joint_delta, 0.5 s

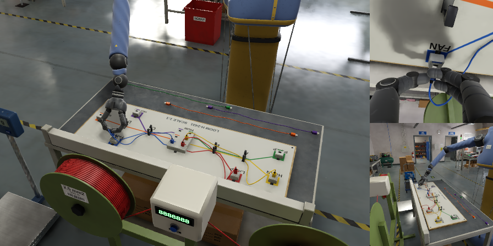R joints 51 73 -88 84 -13 -15 7, 794 -735 78, 64 -8 -76, 13 99 0, 0, tips 0 -14 161, 15 1 156, -15 16 162. Torso joints 930. Base. Camera 1975 -197 1184, -76 -10 -64, -13 99 0

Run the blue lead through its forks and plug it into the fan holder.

R498496500493501504497500t500507496i500500500m500484490 B500500500
